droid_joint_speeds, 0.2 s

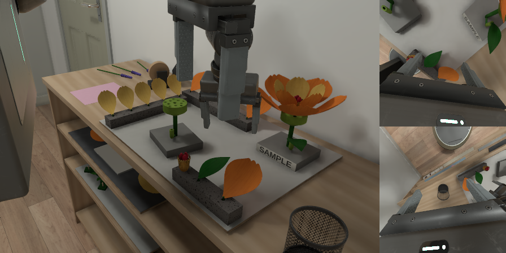R joints 142 37 -102 138 -70 42 -166, 342 -218 1243, 0 0 -100, 0 100 0, 110. L joints 117 -9 -124 95 -59 16 62, 516 12 1049, 16 12 -98, 77 -63 5, 96. Torso joints 811. Base. Camera 201 -524 1371, 33 82 -47, 93 -37 1

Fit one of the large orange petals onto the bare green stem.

[0.01, 0.01, 0.00, 0.00, 0.00, 0.01, 0.00, 0.00, -0.31, -0.41, 0.26, -0.44, -0.43, -0.16, -1.49, 0.13, -0.003, 0.000, 0.000, 0.00]
